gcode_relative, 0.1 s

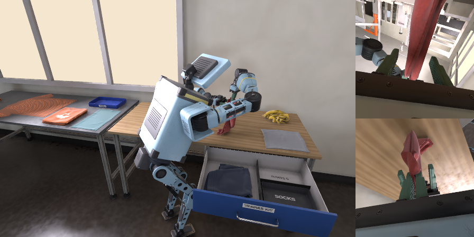R 500 9 470, -8 19 -98, -93 -38 0, 6. L 492 28 430, 36 -93 0, 93 36 0, 65. Base. Camera -472 -1144 1031, 36 82 -44, 91 -42 -3

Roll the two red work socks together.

T1 G91 G1 X-2.6 Y6.6 Z0.0 A-0.5 B-0.2 C0.0 S7.0
